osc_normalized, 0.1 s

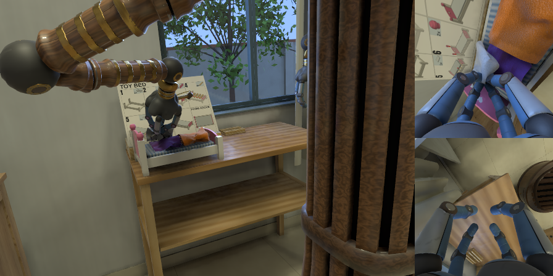R 636 -437 909, 0 0 -100, -25 97 0, 48, tips 0 -34 179, 34 0 178, 0 34 178, -34 0 178. L 634 305 906, 61 10 -79, -35 -85 -38, 6, tips 0 13 180, 14 0 180, 0 -13 181, -14 0 180. Base. Camera -446 514 1144, 90 -34 -26, -37 -92 -8

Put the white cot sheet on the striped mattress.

[0.000, 0.000, 0.000, 0.000, 0.000, 0.000, 0.51, 0.000, 0.000, 0.000, 0.000, 0.000, 0.000, 0.000, 0.000, 0.000, 0.000, 0.000, 0.000, -0.040, -0.014, -0.020, 0.000, 0.000, 0.000, 1.00, 0.000, 0.000, 0.000, 0.000, 0.000, 0.000, 0.000, 0.000, 0.000, 0.000, 0.000, 0.000, 0.000, 0.000, 0.000]
